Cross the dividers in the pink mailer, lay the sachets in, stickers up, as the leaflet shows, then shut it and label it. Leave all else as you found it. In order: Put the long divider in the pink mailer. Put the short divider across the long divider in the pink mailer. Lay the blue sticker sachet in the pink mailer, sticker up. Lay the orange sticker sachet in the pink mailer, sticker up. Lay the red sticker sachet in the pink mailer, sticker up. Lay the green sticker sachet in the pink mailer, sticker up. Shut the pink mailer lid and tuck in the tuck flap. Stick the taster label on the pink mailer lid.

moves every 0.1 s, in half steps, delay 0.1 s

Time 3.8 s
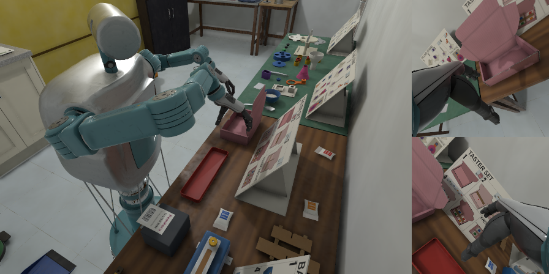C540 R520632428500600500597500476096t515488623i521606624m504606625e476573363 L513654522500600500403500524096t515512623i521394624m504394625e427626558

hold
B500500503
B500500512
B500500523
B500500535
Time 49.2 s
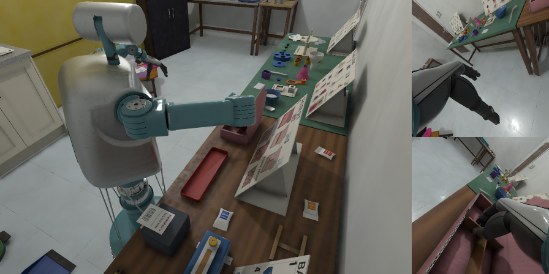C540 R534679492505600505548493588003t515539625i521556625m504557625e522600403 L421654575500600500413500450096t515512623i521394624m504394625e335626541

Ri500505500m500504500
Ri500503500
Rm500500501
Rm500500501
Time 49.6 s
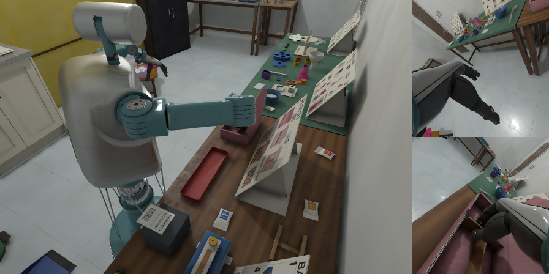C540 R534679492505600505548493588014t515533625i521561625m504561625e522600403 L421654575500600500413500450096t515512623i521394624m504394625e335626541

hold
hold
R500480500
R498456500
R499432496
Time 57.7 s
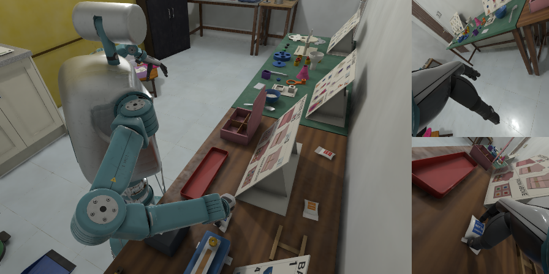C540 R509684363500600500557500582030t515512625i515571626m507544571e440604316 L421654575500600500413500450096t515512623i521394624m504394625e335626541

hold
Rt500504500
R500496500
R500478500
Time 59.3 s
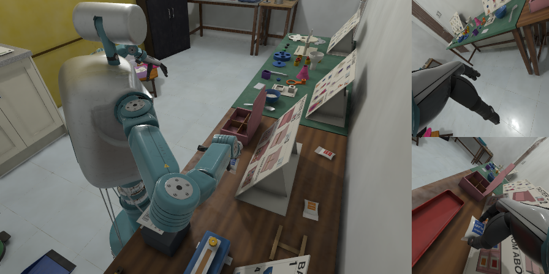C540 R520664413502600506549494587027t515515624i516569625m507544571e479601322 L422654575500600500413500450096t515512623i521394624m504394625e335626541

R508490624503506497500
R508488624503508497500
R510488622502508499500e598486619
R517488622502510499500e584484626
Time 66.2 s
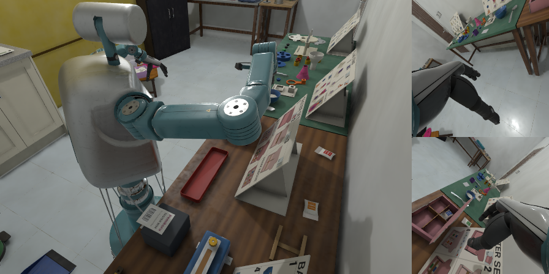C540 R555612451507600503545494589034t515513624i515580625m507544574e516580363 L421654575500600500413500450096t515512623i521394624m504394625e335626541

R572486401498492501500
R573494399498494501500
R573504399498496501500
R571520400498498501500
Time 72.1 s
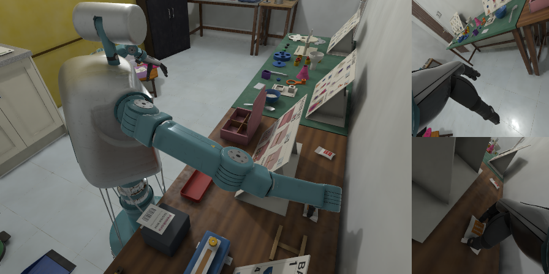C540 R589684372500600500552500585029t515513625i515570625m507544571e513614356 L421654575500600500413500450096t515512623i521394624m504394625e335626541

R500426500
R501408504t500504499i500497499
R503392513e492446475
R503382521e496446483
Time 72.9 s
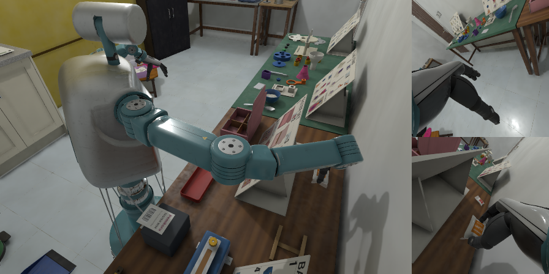C540 R589643380499600501552500585026t515516624i515569625m507544571e510597348 L422654575500600500413500450096t515512623i521394624m504394625e335626541

R484394562
R476396564500502500500
R462402563
R448410565500502500500
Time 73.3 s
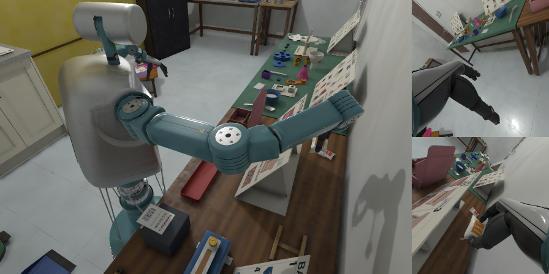C540 R585621393499600500553500585026t515516624i515569625m507544571e510589349 L421654575500600500413500450096t515512623i521394624m504394625e335626541

R432430572500504500500
R422454579
R417484582502504500500
R416508586502506500500e489498487
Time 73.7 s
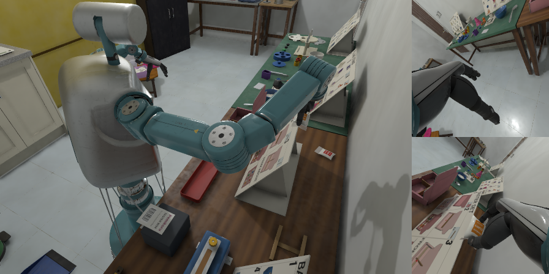C540 R571608408500600500555500584026t515516624i515569625m507544571e507585346 L421654575500600500413500450096t515512623i521394624m504394625e335626541

R414526586500506498500
R413534583500506498500
R412542581500506500500
R412542579500508500500
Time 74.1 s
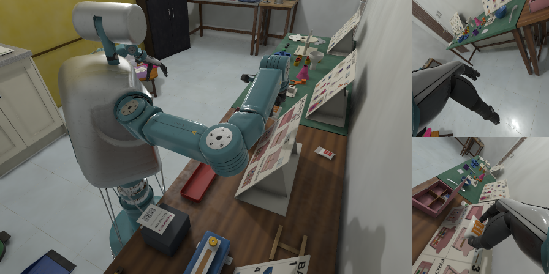C540 R553614426502600500559499581026t515516624i515569625m507544571e506586344 L421654575500600500413500450096t515512623i521394624m504394625e335626541

R414544579500508498500e518492527
R419546583500508498500e526484544
R428550589500508498500
R439554594501510496500
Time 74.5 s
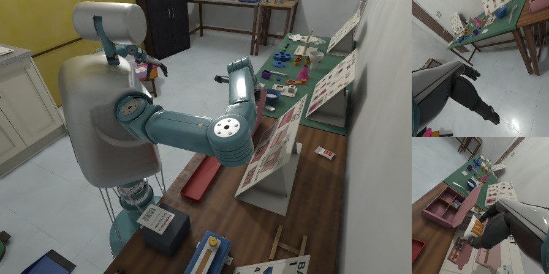C540 R536623443503600499564499577026t515516624i515569625m507544571e510584350 L421654575500600500413500450096t515512623i521394624m504394625e335626541

R454558600501510496500
R466560603501510496500
R478568602500510498500e533512622
R488576596499510496500e524520617
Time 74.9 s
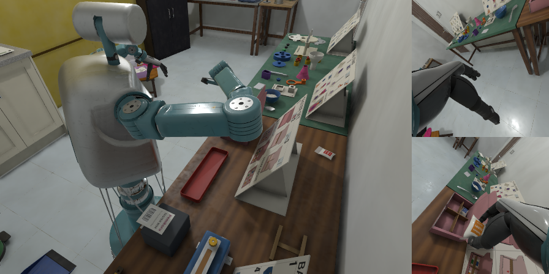C540 R526636464506600499569497573026t515516624i515569625m507544571e519583371 L421654575500600500413500450096t515512623i521394624m504394625e335626541

R495584583499510496500e515532603
R499592568501510496500e507546588
R501592546501508496500
R501586527501506496500
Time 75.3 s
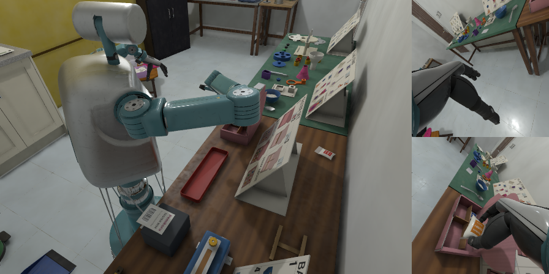C540 R525654480508600497574496568026t515516624i515569625m507544571e523590394 L422654575500600500413500450096t515512623i521394624m504394625e335626541

R503574511
R503558503500504498500
R500534498
R500512498
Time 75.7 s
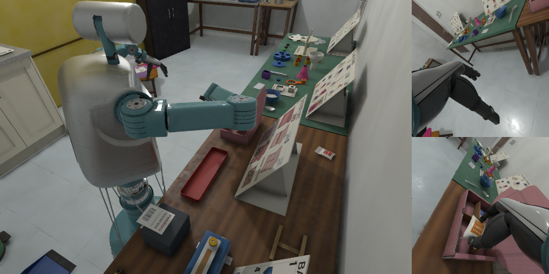C540 R525668483510599497576495565026t515516624i515569625m507544571e522600400 L422654575500600500413500450096t515512623i521394624m504394625e334625541

hold
hold
hold
hold
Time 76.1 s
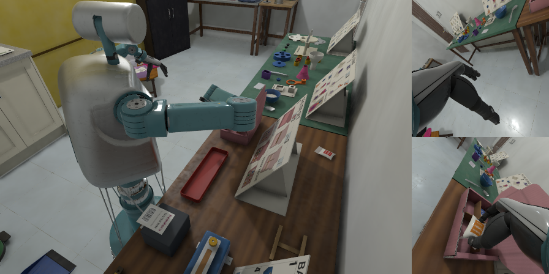C540 R525668483510599497576494565026t515516624i515569625m507544571e522601400 L421654575500600500413500450096t515512623i521394624m504394625e334625541

R500502500
R502510500
R502522499e501506504
R502532499
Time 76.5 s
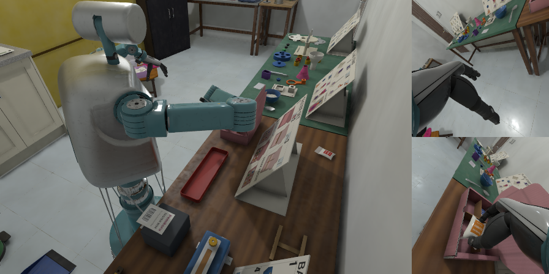C540 R526670483510599497576494565026t515516624i515569625m507544571e522601400 L421654575500600500413500450096t515512623i521394624m504394625e334626541

R504536499
R504534501
R502532499
R502530499
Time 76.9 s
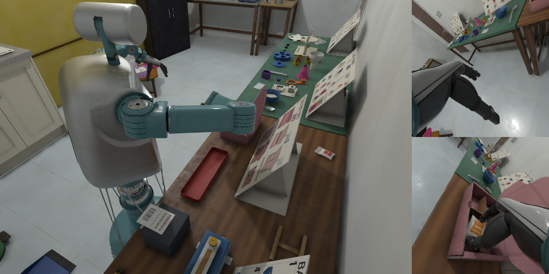C540 R527677482510599497576494565026t515516624i515569625m507544571e522605401 L421654575500600500413500450096t515512623i521394624m504394625e335626541

R502526499
R502520500
R500516500
R500510500
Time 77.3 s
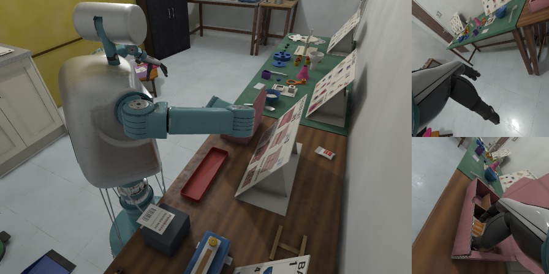C540 R527682482510599497576495565026t515516624i515569625m507544571e522608401 L421654575500600500413500450096t515512623i521394624m504394625e335626541

hold
hold
hold
Rt500502500i500498500
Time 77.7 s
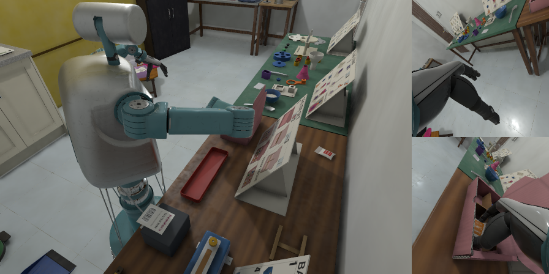C540 R527683482510599497576494565026t515516624i515569625m507544571e521609401 L421654575500600500413500450096t515512623i521394624m504394625e335626541

R500500498t500501500i500502500m500500501
Rt500498500i500508500m500500502
Rt500497500i500510500
Ri500509500m499500502
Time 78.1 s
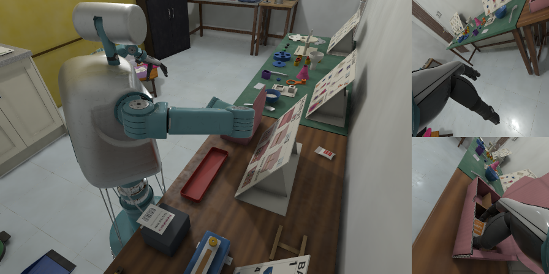C540 R527683482510599497576495565029t515515624i515575625m507544572e521609401 L421654575500600500413500450096t515512623i521394624m504394625e335626541

Ri500506500
Ri500502500
Ri500499500m500500501
hold
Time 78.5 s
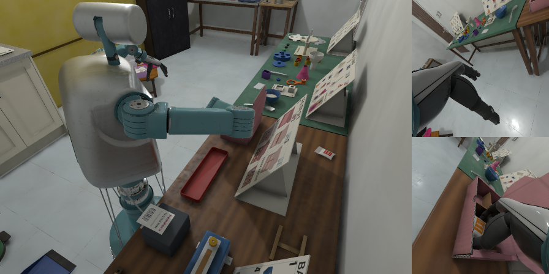C540 R527683482510599497576494565035t515513624i515582625m506544574e521609401 L421654575500600500413500450096t515512623i521394624m504394625e335626541

R498500500
R498498500
R498496500
R500494500
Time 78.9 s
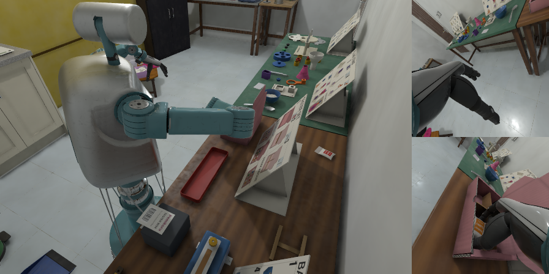C540 R527683482510599497576494565034t515513624i515580625m506544574e521609401 L421654575500600500413500450096t515512623i521394624m504394625e335626541

hold
hold
hold
R498480500e502482500
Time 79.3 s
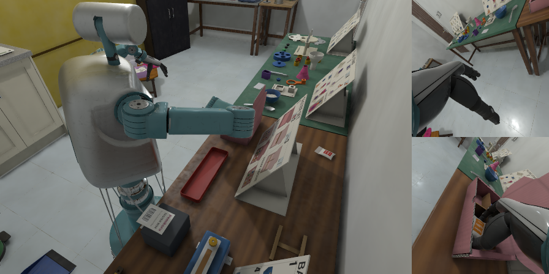C540 R527682482510599497576494565034t515513624i515580625m506544574e522608401 L421654575500600500413500450096t515512623i521394624m504394625e335626541

R496458501e504468499
R493436502e505460497
R489426501498498500500e503456495
R478424497496496499500e501452496
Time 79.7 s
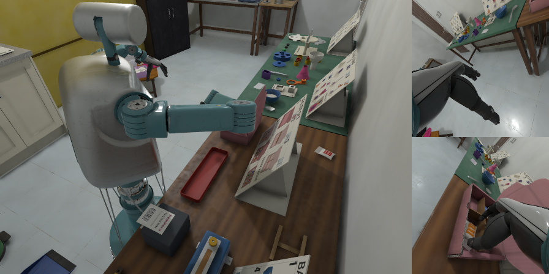C540 R526672482510599497575494565034t515513624i515580625m506544574e522603401 L421654575500600500413500450096t515512623i521394624m504394625e335626541

R463432491494494499500
R456448485498498500500
R459464481504504501500
R475482485503506503500
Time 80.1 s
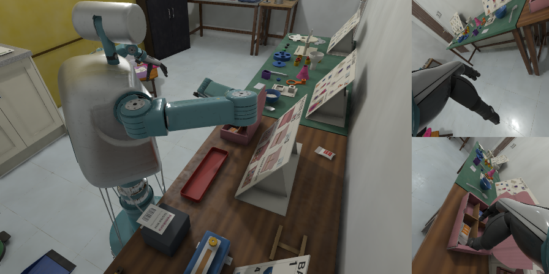C540 R518659480511599496574495567034t515513624i515580625m506544574e522595399 L421654575500600500413500450096t515512623i521394624m504394625e334626541

hold
hold
hold
hold
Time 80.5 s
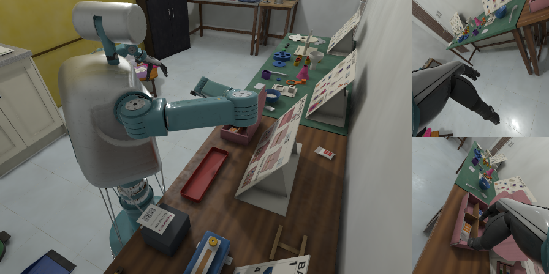C540 R516658479510599497576495565034t515513624i515580625m506544574e523594398 L421654575500600500413500450096t515512623i521394624m504394625e334626541

R500498500 L500498500
R498488501e498536491 L500488500e509514496
R498470501500500498500e492566482 L500472500e516514494
R500458498e480570481 L500458500e516500494
R502454499e470558486 L498454500500500500500e514486495
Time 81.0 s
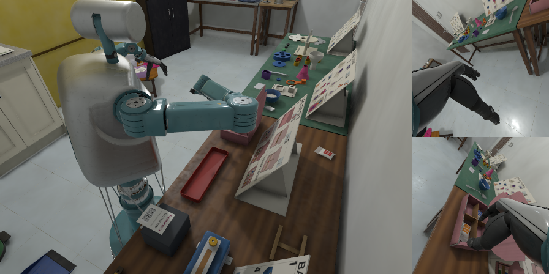C540 R516655479510599497575495565034t515513624i515580625m506544574e522601397 L422651575500600500413500450096t515512623i521394624m504394625e336628540

R500462500500500500500e467554494 L500460500e514486495
R500478502e465560499 L502476500e513494497
R502496500e470560503 Le511506499
R502502500500500500500e484538504
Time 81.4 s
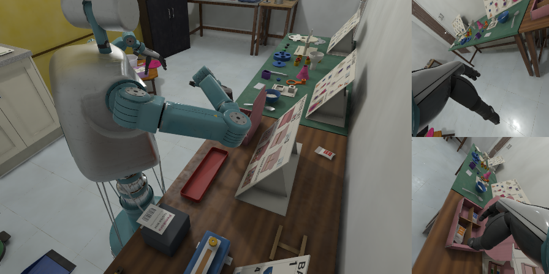C540 R516647479510599497575494565034t515513624i515580625m506544574e515613395 L421643575500600500413500450096t515512623i521394624m504394625e339625540

hold
hold
hold
hold
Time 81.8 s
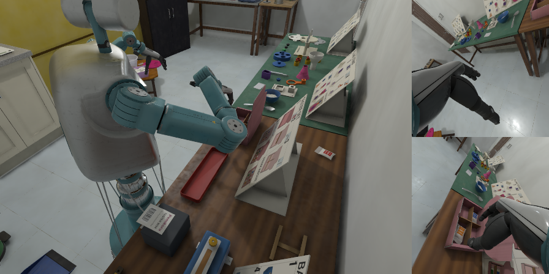C540 R516647479510599497575495565034t515513624i515580625m506544574e513617396 L422643575500600500413500450096t515512623i521394624m504394625e340626540

L500500500 B500501498
B501504493
B501509486
B502513479
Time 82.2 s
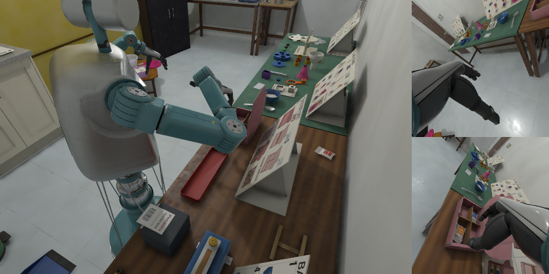C540 R516647478510599497576494564034t515513624i515580625m506544574e513617395 L423643575500600500413500451096t515512623i521394624m504394625e341626541

B503516473
B504519468
B504523462
B505526457
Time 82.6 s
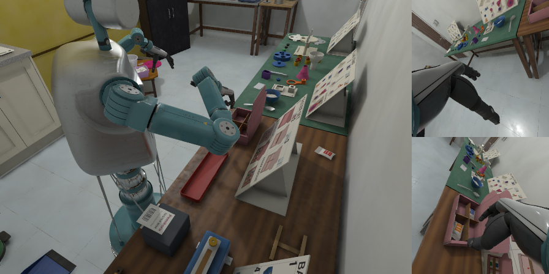C540 R517647475510599496582494557034t515513624i515580625m506544574e507617393 L433643580500600500409500459096t515512623i521394624m504394625e347626552

B505530451
B506533446
B507535441
B508537437
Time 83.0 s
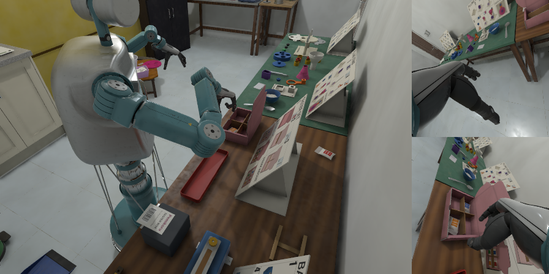C540 R518647470509599495590494544034t515513624i515580625m506544574e496617391 L451643587500600500404500474096t515512623i521394624m504394625e361626571

B509540433
B509543429
B510545426
B510546423
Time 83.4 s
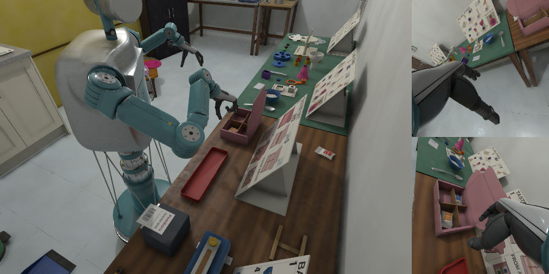C540 R518647463508599493597494525034t515513624i515580625m506544574e481617389 L476643591500600500400500494096t515512623i521394624m504394625e384626593

B510547420
B511548418
B511549417
B511550416
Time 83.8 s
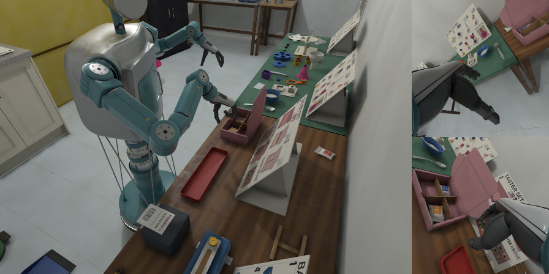C540 R516647454506599491600494500034t515513624i515580625m506544574e462617392 L507643589500600500402500519096t515512623i521394624m504394625e418626613

B512551415
B512551415
B511551416
B511550417
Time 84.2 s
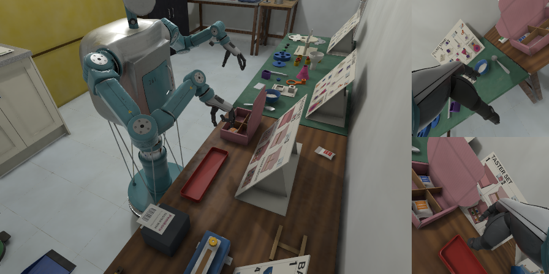C540 R512647447503599490597494475034t515513624i515580625m506544574e444617400 L538643579500600500410500543096t515512623i521394624m504394625e457626625

B511549417
B511548419
B511547421
B510545424
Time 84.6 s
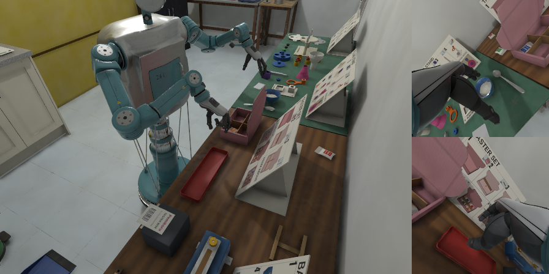C540 R506647440501599490587494452034t515513624i515580625m506544574e429617412 L564643562500600500423500564096t515512623i521394624m504394625e498626627

B509543427
B509541431
B508539435
B507537439
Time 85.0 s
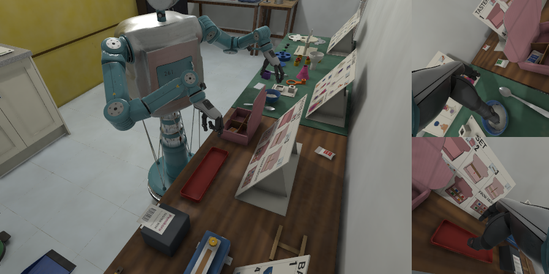C540 R500647436498599490575494434034t515513624i515580625m506544574e418617426 L583643542500600500439500579096t515512623i521394624m504394625e533626619

B507534443
B506531448
B505528453
B505525458
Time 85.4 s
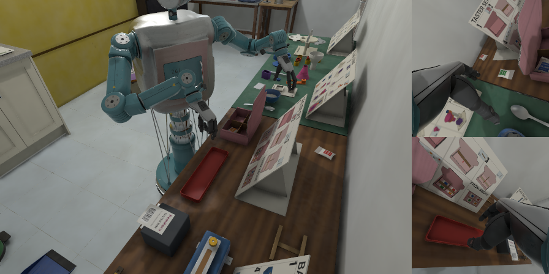C540 R495647433497599490563494422034t515513624i515580625m506544574e412617438 L594643524500600500453500588096t515512623i521394624m504394625e559626608

B504522464
B503518470
B502514477
B502511483
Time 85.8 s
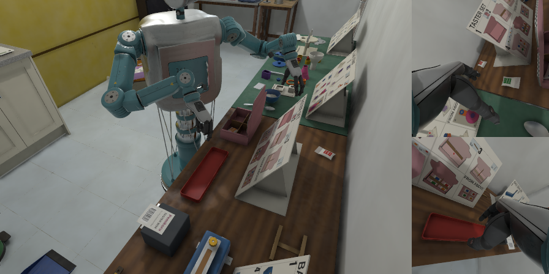C540 R491647432496599491554494416034t515513624i515580625m506544574e409617446 L599643513500600500463500593096t515512623i521394624m504394625e575626599

B501507489
B500503494
hold
hold
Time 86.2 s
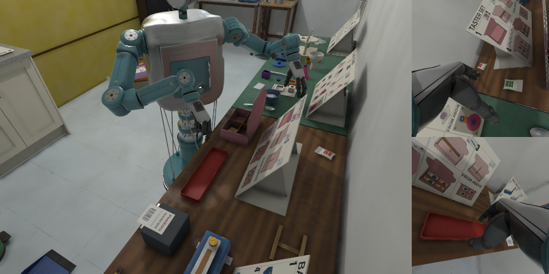C540 R490647432495599491552495415034t515513624i515580625m506544574e409617449 L601643509500600500465500594096t515512623i521394624m504394625e580626596

hold
hold
L515508473498496508500
L533516442494490515500
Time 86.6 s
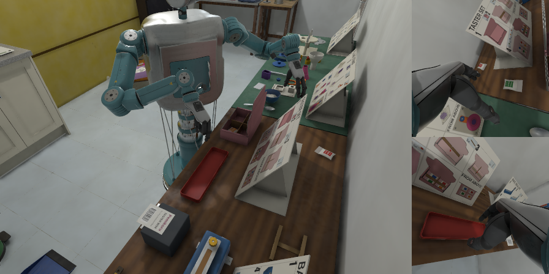C540 R490647432495599491552494415034t515513624i515580625m506544574e409617449 L601643509499600500465500594096t515512623i521394624m504394625e580626596

L550522418493484521500
L558524407492478525500
L562524400491474527500
L563526396490470524500e533492411
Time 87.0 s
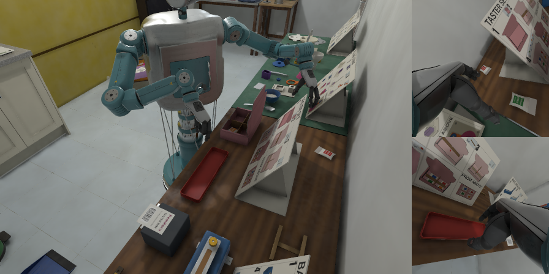C540 R490647432495599491552494415034t515513624i515580625m506544574e409617449 L611648491484598494454498589096t515512623i521394624m504394625e589621585

L562526394491466520500e515516399
L556528392489462518500e499530388
L552528391491462512500
L548530390492462508500
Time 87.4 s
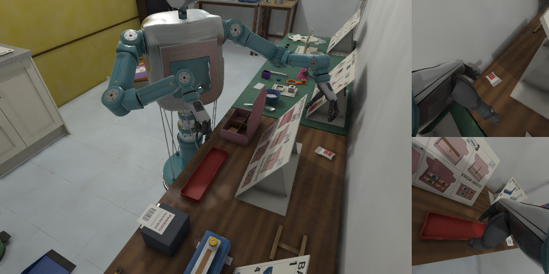C540 R490647432495599491552494415034t515513624i515580625m506544574e409617449 L623653469472594483434494575096t515512623i521394624m504394625e593622564

L538536392493466502500
L522546398495470497500
L506556417496480491500
L495562437497490489500
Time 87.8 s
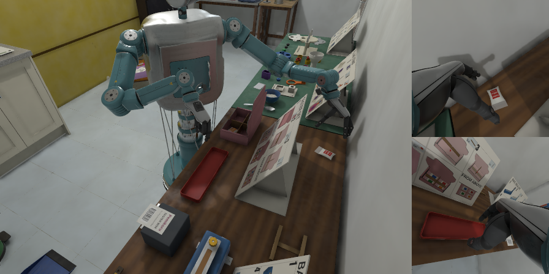C540 R490647432495599491552494415034t515513624i515580625m506544574e409617449 L630661448475593473419495559096t515512623i521394624m504394625e589626541

L494562466498494491500
L497554487
L499534498
hold
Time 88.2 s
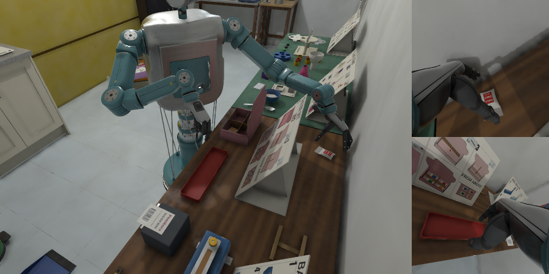C540 R490647432495599491552494415034t515513624i515580625m506544574e409617449 L629673441480594472417499556096t515512623i521394624m504394625e583628533

hold
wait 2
Li499500500m500507500
Li497500500m500533494
Li495500500m501556473
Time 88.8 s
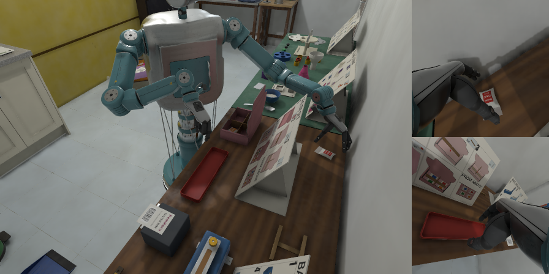C540 R490647432495599491552494415034t515513624i515580625m506544574e409617449 L629673441481594471417500556096t515512623i521394624m504395625e583629533

Li495500500m502552457
Lm503529460
hold
Lm500502491
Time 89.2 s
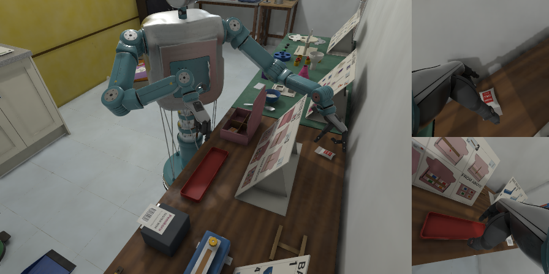C540 R490647432495599491552494415034t515513624i515580625m506544574e409617449 L629673441481594471417500556072t515512623i516395624m506455586e583629533

Lm500501494
hold
Lt500499500i500505501
L500508500t500494502i500510502
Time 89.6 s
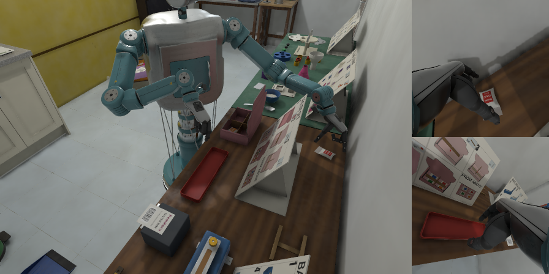C540 R490647432495599491552494415034t515513624i515580625m506544574e409617449 L629673441481594471417500556072t515512623i515395624m506457575e583629533

L502518500500502500500t500491502
L502526500t500486503i500516502m500500498
L502530500t500497500i500502500m500499500
L500530500t500498499
